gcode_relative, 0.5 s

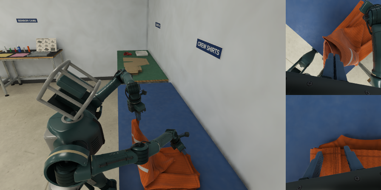R 666 84 887, 51 13 -85, 26 -97 0, 50. L 362 93 1175, 14 9 -99, 53 -85 0, 2. Base. Camera 285 -693 1756, 11 87 -47, 99 -12 1

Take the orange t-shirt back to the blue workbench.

T1 G91 G1 X0.0 Y-0.6 Z-4.6
T2 G91 G1 X0.0 Y0.0 Z0.0 A0.0 B0.0 C0.0 S0.0
